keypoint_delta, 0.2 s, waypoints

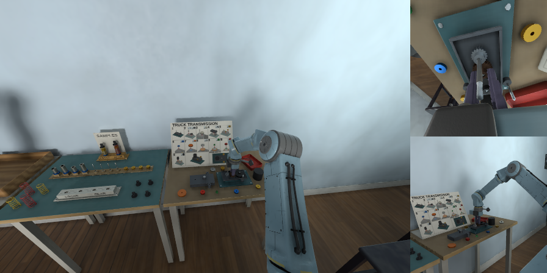R 165 630 646, 0 100 0, -12 0 99, 15. Camera 1488, 0 51 86, 100 0 0

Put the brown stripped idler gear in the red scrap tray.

R500494500498500515502500485
